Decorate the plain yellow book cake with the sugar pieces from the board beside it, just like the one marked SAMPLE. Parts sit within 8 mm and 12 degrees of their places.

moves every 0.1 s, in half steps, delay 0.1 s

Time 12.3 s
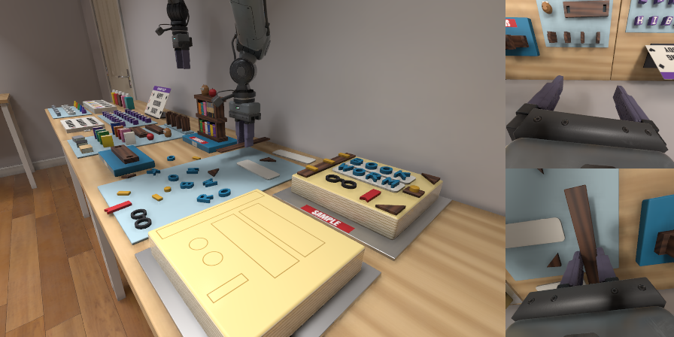C523 R497563443500600500434500575028e499461377 L427510557500600500450500587094e370392553

R489488394e506478397
R490488392e497480397
R488490391e490478397
R490492392e484474400
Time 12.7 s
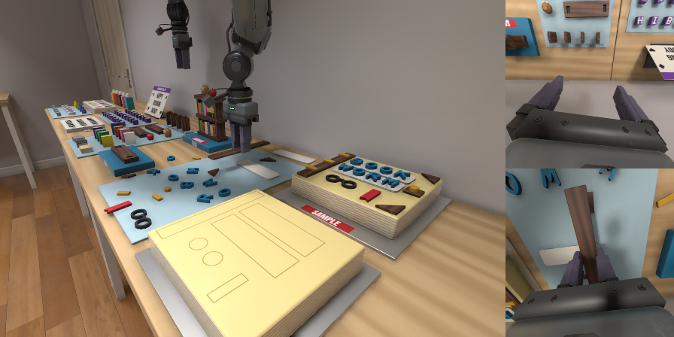C523 R495560419500600500435500576028e500457353 L427510557500600500450500587094e370392553

R490492392e477470401
R489492394e470468403
R489492394e464466406
R490492392500502500500e458462408
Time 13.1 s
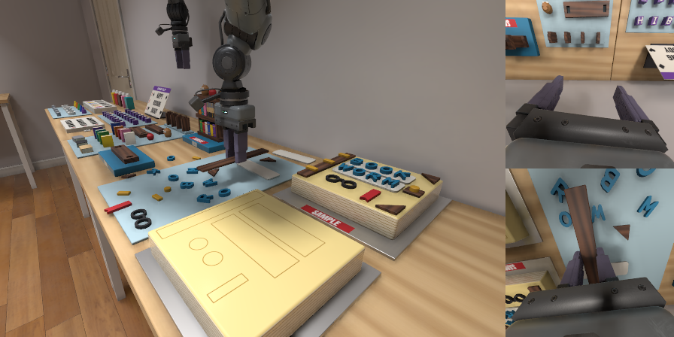C523 R493558395500600500435500576028e495450331 L427510557500600500450500587094e370391553

R490494392
R490494392
R492494393
R489494394
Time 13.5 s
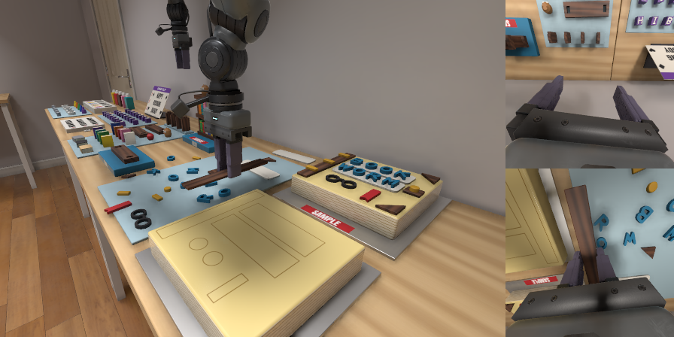C523 R491556371500600500436500577028e485442311 L427510557500600500450500587094e370392553

R490494401
R493496415
R494498440
R497498463
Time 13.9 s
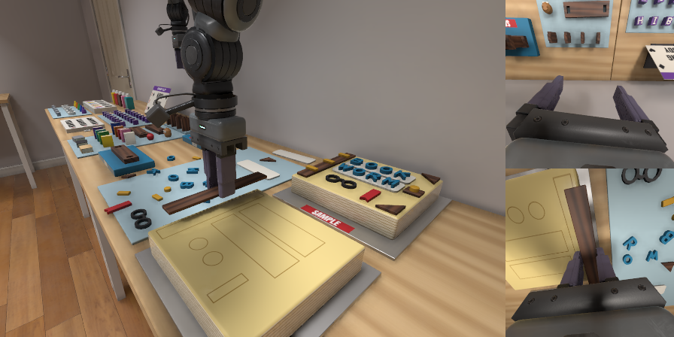C523 R489555348500600500436500577028e472431297 L427510557500600500450500587094e370392553

R499498484
R500500496
hold
hold
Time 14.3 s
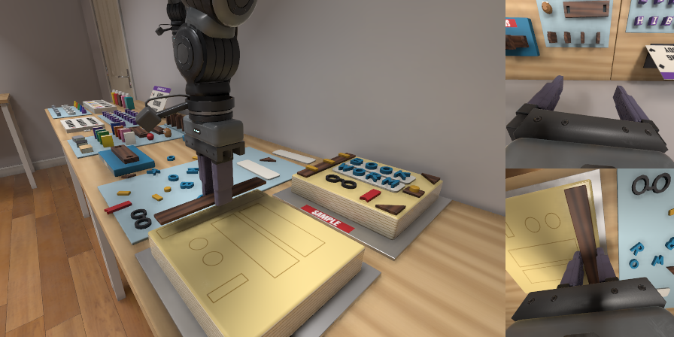C523 R489555344500600500436500577028e470430297 L427510557500600500450500587094e370392553

R498516499
R496530498
R496526500
R498516499500500500510
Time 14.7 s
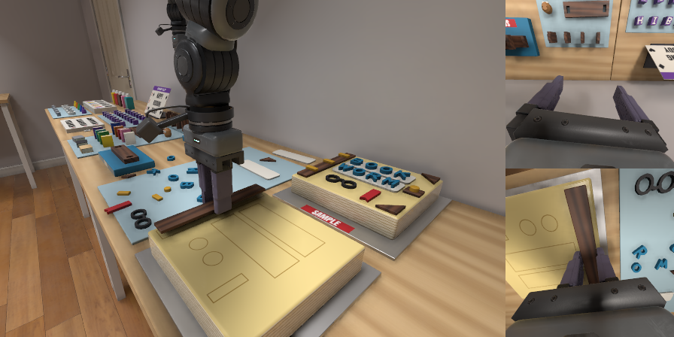C523 R488559344500600500436500577028e472432298 L427510557500600500450500587094e370392553

R500508500
hold
R500500500
hold
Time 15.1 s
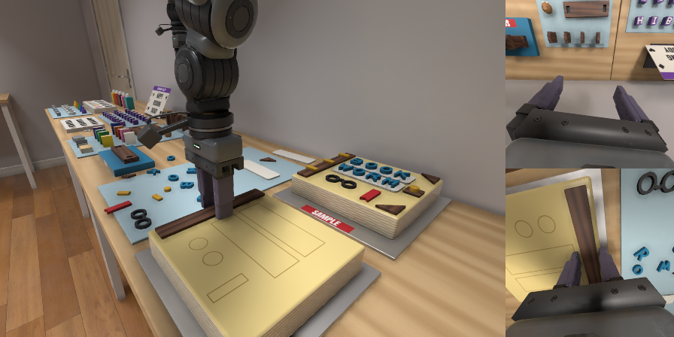C523 R488561344500600500436500577038e473433298 L427510557500600500450500587094e370392553

hold
R500498500
R500486500
R498476504
R486476511500498500500
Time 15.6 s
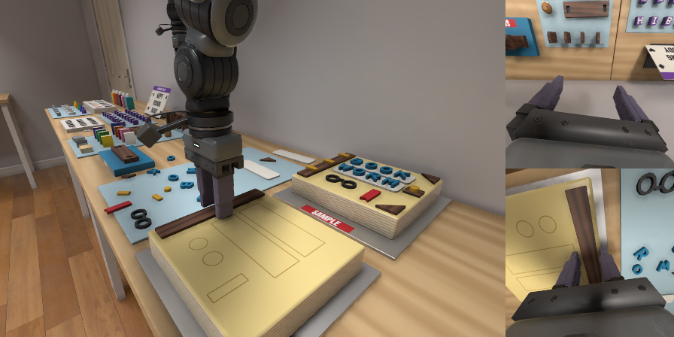C523 R488558344500600500436500577038e471431297 L427510557500600500450500587094e370392553

R471482524500496500503
R450496543500494500500
R433508559500492500500
R426514565500490500500
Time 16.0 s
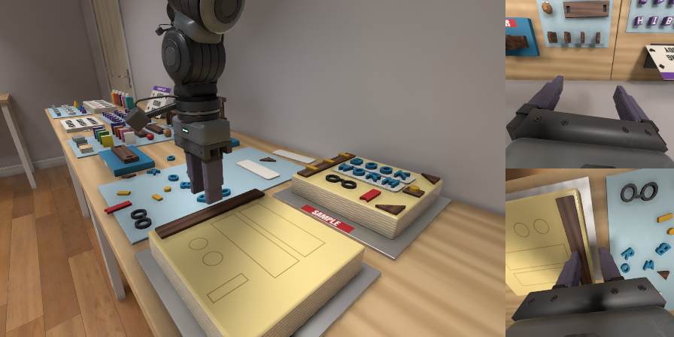C523 R480556351500600500433500574039e473434299 L427510557500600500450500587094e370392553

R427518563500490500500e534542536
R425522562500492500500
R429520564500492500500
R432518557499490502500
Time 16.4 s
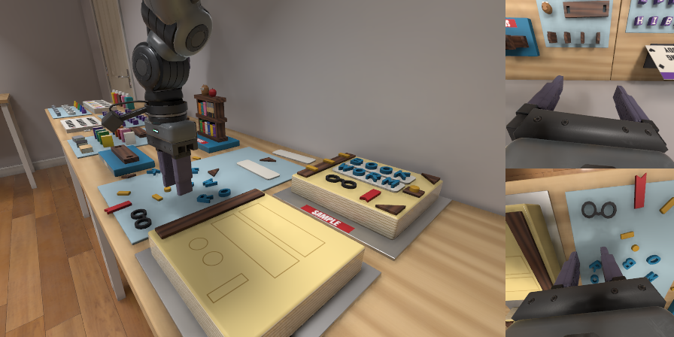C523 R465560364500600500429500570041e479441305 L427510557500600500450500587094e370391553

R443516548500492500500
R457512535500496500500
R475508521500496500500
R490504508
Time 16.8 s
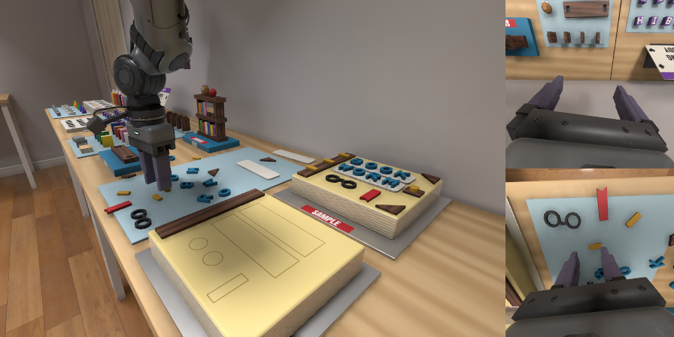C523 R452563375500600500425500566041e484454316 L427510557500600500450500587094e370391553

hold
hold
hold
R502524501
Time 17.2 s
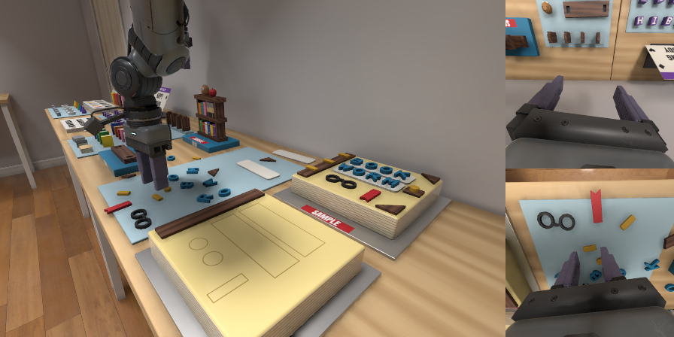C523 R451564376500600500424500565041e484455316 L427510557500600500450500587094e370391553

R501544498
R498540499e503516512
R500524500502500501485
R502510501
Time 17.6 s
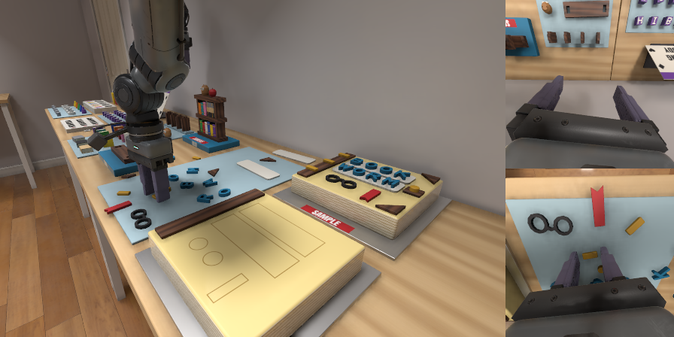C523 R451571375500600500424500565041e484458318 L427510557500600500450500587094e370392553

R498504499500500500500
hold
hold
R502500501500500500496
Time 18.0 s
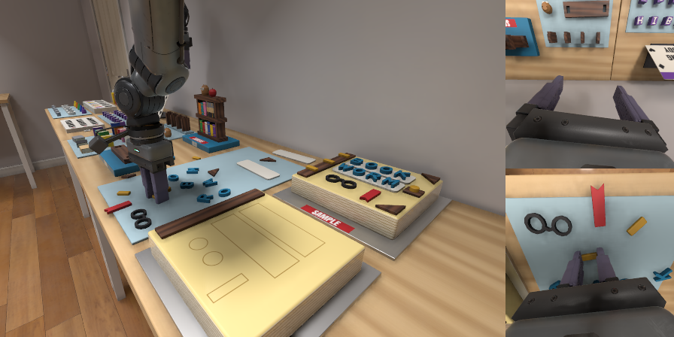C523 R451572375500600500424500565028e484458319 L427510557500600500450500587094e370392553

hold
hold
R500496500
R500486500
R503476499
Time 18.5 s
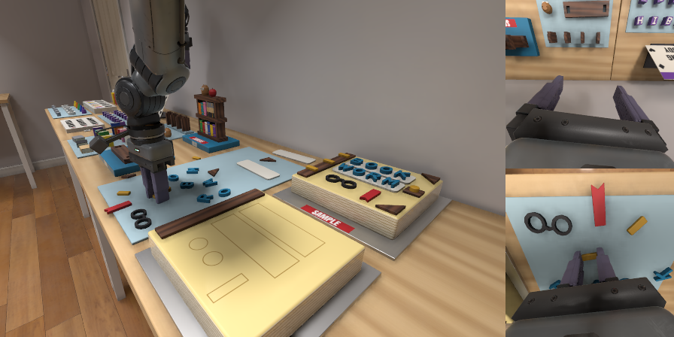C523 R451571375500600500424500565027e484457318 L427510557500600500450500587094e370392553

R511470494
R524468487500502500500
R549466479500506500500
R571466471500508500500
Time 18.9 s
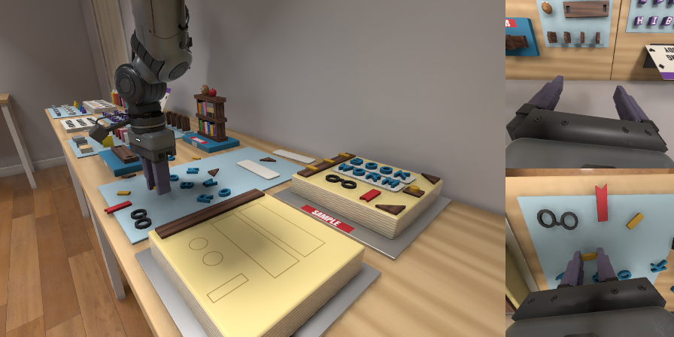C523 R455565374500600500425500566027e483451313 L427510557500600500450500587094e370392553

R580470464500508500500
R583474463500508500500
R583476463499508502500
R584478466498508499500
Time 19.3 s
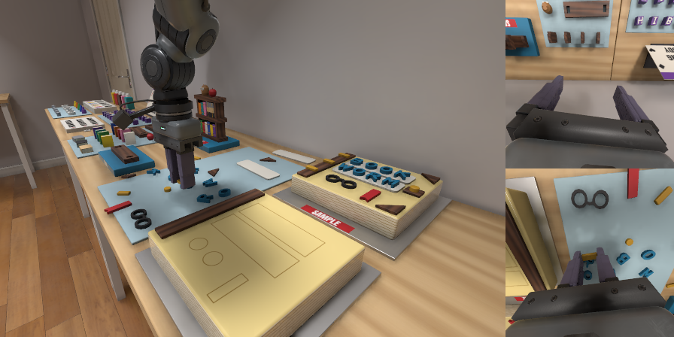C523 R470559367500600501429500570027e480442307 L427510557500600500450500587094e370392553

R584480466498508499500
R582484465500508500500
R578488465500508500500
R566492471500508500500
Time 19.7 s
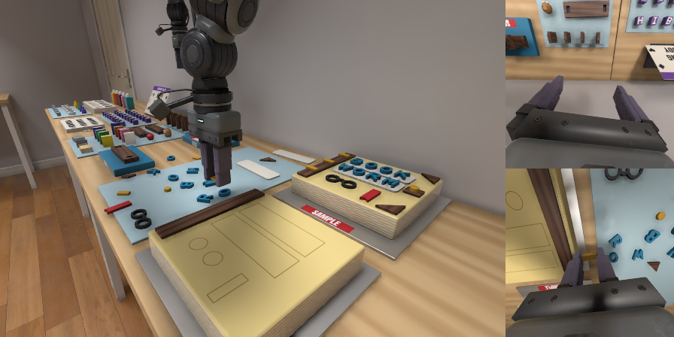C523 R491554358500600500434500575027e478435303 L427510557500600500450500587094e370392553

R549496480
R530498487
R512500492498502499500
hold
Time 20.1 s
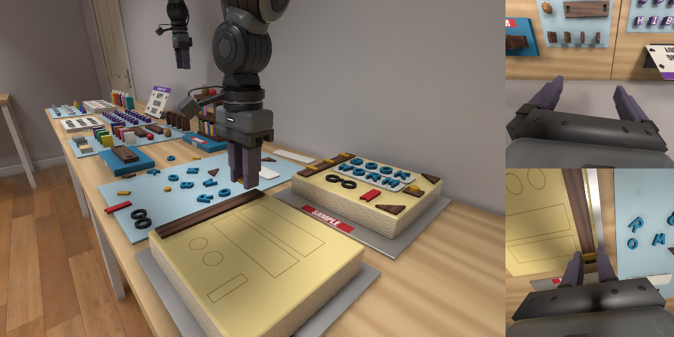C523 R500553355500600500436500577027e478435303 L427510557500600500450500587094e370392553

hold
R497518501
R497532501
R497528501
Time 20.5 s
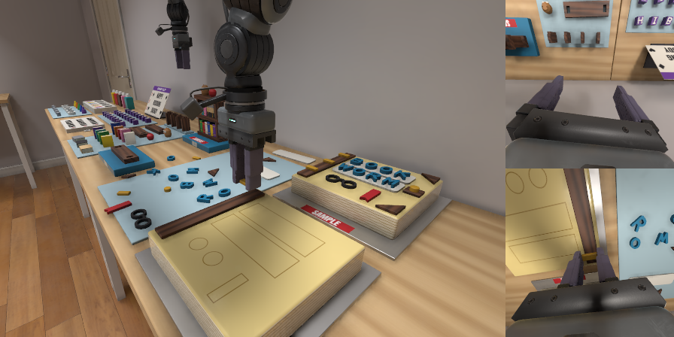C523 R500556354500600499436500577027e479437304 L427510557500600500450500587094e370392553

R500516500503498499510e507500508
R501508498e505496504
R502502501500500500500e502500501
hold
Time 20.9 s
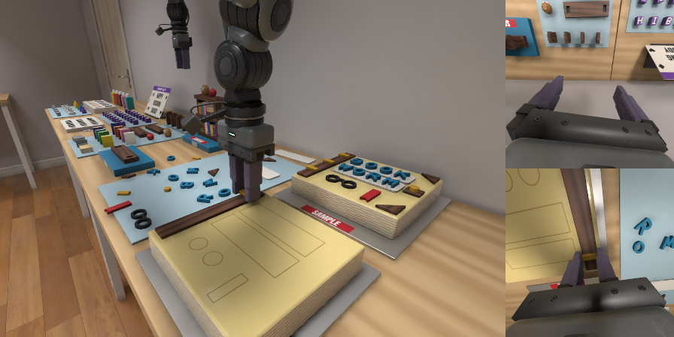C523 R500559354500600500436500577028e480437305 L427510557500600500450500587094e370392553

hold
hold
R500498500
R500488500
R497476501
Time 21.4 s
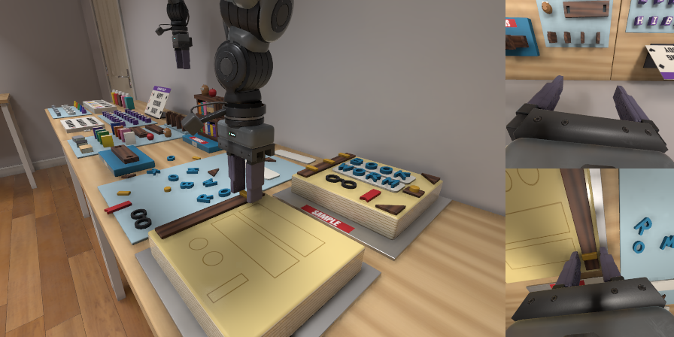C523 R500558354500600500436500577037e480436305 L427510557500600500450500587094e370392553

R484472506500494500500
R465476515500488500504
R436486525500478500500
R411498532500470500500
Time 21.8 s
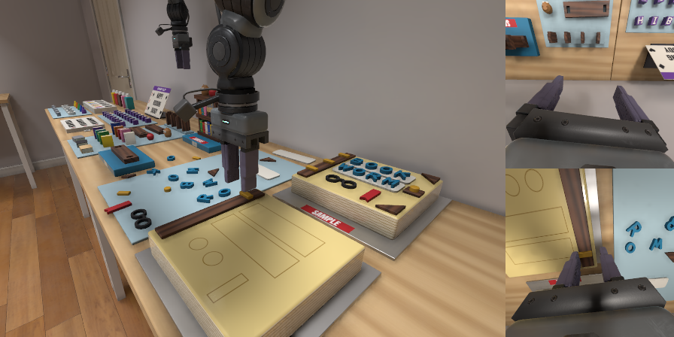C523 R496553356500600500432500574037e478435303 L427510557500600500450500587094e370392553

R400510536500466500500
R401514538500466500500
R401518538500466500500
R403520539500466500500
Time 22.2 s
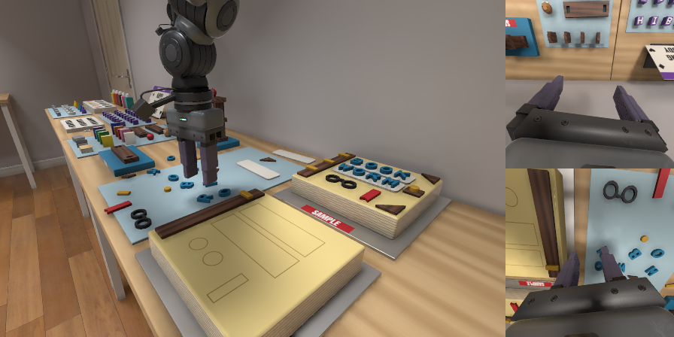C523 R476555363500600500416500555041e478438304 L427510557500600500450500587094e370392553

R401520538500466500500
R403520539502466501500e519552544
R401520538500466500500
R406518538500468500500
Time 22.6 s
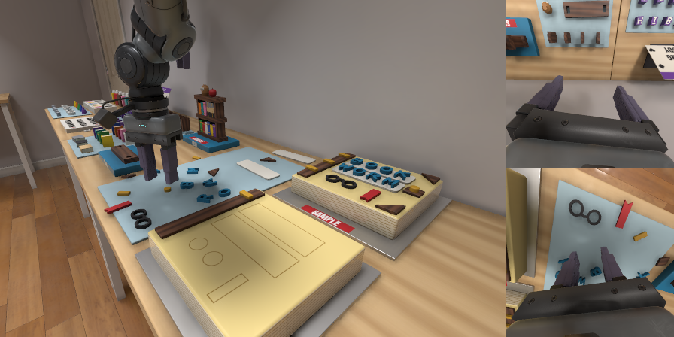C523 R454559372500600500405500531041e482449312 L427510557500600500450500587094e370391553

R410516533499470502500
R423512529500474500500
R446508521500480500500
R466506511500488500500
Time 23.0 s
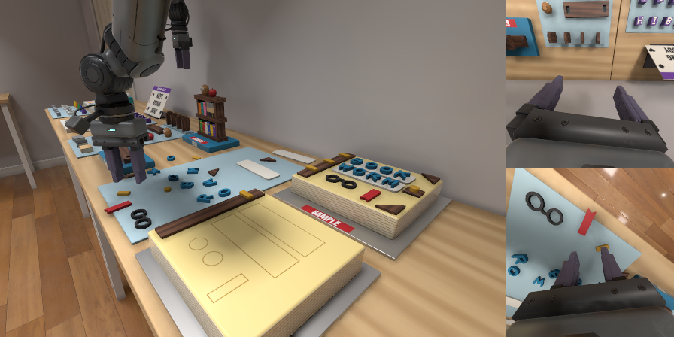C523 R432563380500600500400500507041e484465326 L427510557500600500450500587094e370391553

R487504505
hold
hold
hold
